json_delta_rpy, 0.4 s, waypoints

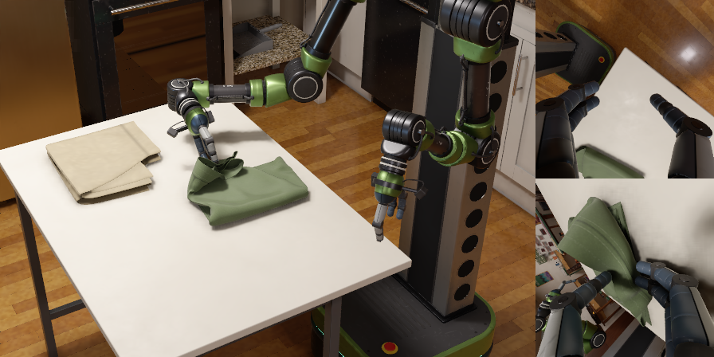R 533 -205 48, -1 75 -66, -19 -65 -74, 32, tips 0 -27 145, 12 24 147, -12 21 147. L 339 298 93, -8 -5 -100, 86 50 -9, 70, tips 0 44 146, 12 -43 146, -12 -43 147. Base. Camera 1370 1534 1287, -41 -72 -56, -87 50 0

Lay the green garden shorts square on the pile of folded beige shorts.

{"right": {"position": {"x": 0.3, "y": -25.7, "z": 19.8}, "grip": 0.48, "thumb": {"thumb_x": 0.0, "thumb_y": -12.0, "thumb_z": 0.5}, "index": {"index_x": 0.0, "index_y": 14.8, "index_z": 0.4}, "middle": {"middle_x": 0.0, "middle_y": 16.9, "middle_z": 0.1}}, "left": {"rotation": {"roll": -0.1, "pitch": 0.0, "yaw": 0.0}, "thumb": {"thumb_x": 0.0, "thumb_y": -0.7, "thumb_z": 0.0}, "index": {"index_x": 0.0, "index_y": -0.3, "index_z": 0.0}, "middle": {"middle_x": 0.0, "middle_y": -0.3, "middle_z": 0.0}}, "base": {"forward": -0.1, "left": -0.1, "turn_left": 0.0}}
